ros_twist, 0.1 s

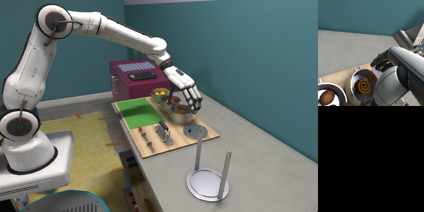R 716 73 88, 0 0 -100, 69 -72 0, 126, tips 21 -7 176, 29 140 178, 6 141 178, -18 142 172, -40 140 149. Base. Camera 348 -704 508, 27 85 -45, 95 -30 0

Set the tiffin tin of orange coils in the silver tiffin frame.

twist: {linear: {x: 0.003, y: -0.004, z: -0.065}, angular: {x: 0.00, y: 0.00, z: 0.00}}
gripper: {position: 0.122}
thumb: {thumb_x: 0.002, thumb_y: 0.034, thumb_z: 0.006}
index: {index_x: -0.001, index_y: -0.015, index_z: 0.005}
middle: {middle_x: 0.001, middle_y: -0.017, middle_z: -0.001}
ring: {ring_x: 0.000, ring_y: 0.000, ring_z: 0.000}
little: {little_x: -0.001, little_y: -0.020, little_z: 0.008}
cmd_vel: {linear: {x: 0.000, y: 0.000}, angular: {z: 0.00}}
